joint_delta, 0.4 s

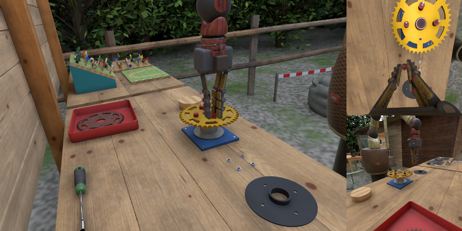R joints -22 37 30 65 0 47 -95, 681 268 164, 2 1 -100, -89 -46 -2, 16. Torso joints 391. Base. Camera 715 882 435, 12 -90 -41, -99 -10 -8

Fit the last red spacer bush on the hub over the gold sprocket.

R562446531564496462441496 B500500500
